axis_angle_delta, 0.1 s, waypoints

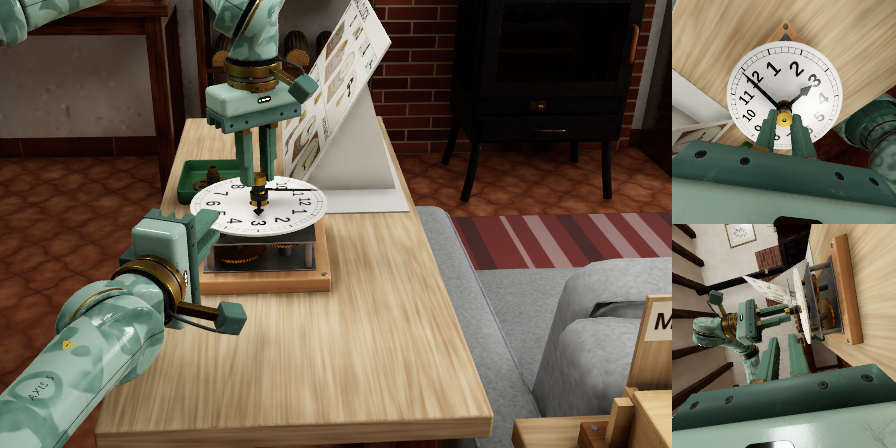R 446 0 909, 33 94 1, -1 1 -100, 14. L 498 153 908, 0 2 -100, -84 -54 -1, 20. Base. Camera 533 -769 1304, 7 89 -46, 100 -7 1

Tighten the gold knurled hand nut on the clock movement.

right position: 0.0 -0.1 0.0; rotation: 0.67 -0.15 0.73 0.6
left position: 0.0 -0.3 -0.2; rotation: -0.01 0.01 -1.00 48.3; gripper: 0.0
base: 0.0 0.0 0.0
